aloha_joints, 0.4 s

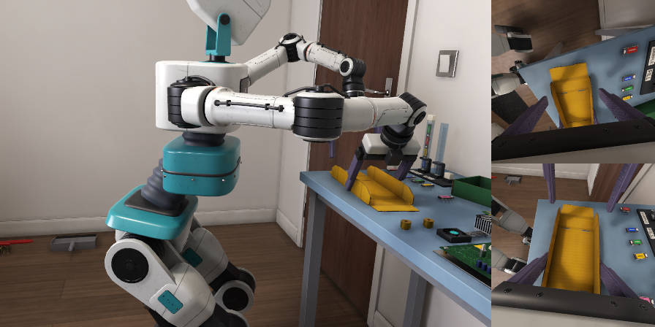R joints 92 34 -92 83 -61 71 -58, 500 -47 19, -11 53 -84, 98 21 0, 113. L joints 126 35 -121 102 126 -58 155, 471 86 72, 8 -33 -94, 98 21 0, 128. Torso joints 203. Base. Camera 259 -1160 328, -8 97 -24, 99 10 5
[2.197, 0.607, -2.116, 1.772, 2.194, -1.020, 2.698, 1.00, 1.606, 0.595, -1.599, 1.453, -1.064, 1.231, -1.009, 0.88, 0.203, 0.000, 0.000, 0.000]

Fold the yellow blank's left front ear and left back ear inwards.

[2.155, 0.612, -2.140, 1.804, 2.144, -0.963, 2.714, 1.00, 1.606, 0.593, -1.599, 1.451, -1.063, 1.232, -1.010, 0.86, 0.203, 0.000, 0.000, 0.000]
